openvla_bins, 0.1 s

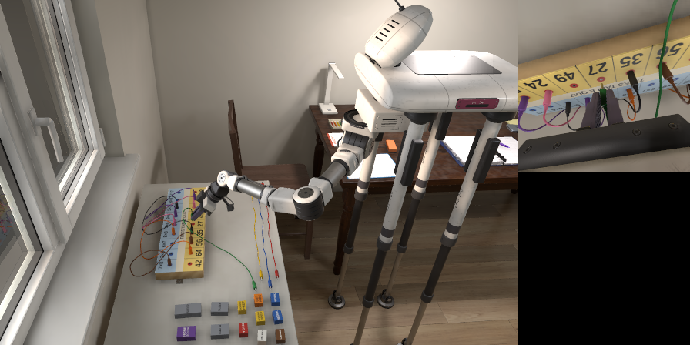R -257 173 1620, -63 66 41, 6 56 -82, 11. Base. Camera 1907, 2 -83 -56

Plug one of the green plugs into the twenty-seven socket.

128 130 129 128 127 129 0 128 128 128
